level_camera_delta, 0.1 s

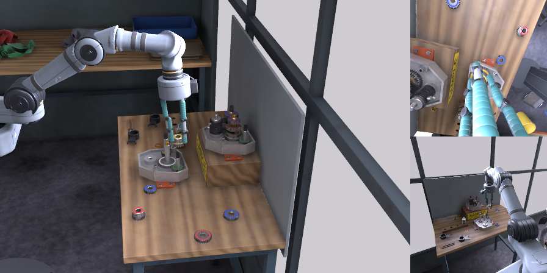R -63 834 1468, 10 99 -11, -42 -6 -91, 37. Base. Camera 1020, 1 49 87, 100 -2 0

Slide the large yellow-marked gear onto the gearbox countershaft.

R476487531500517502491
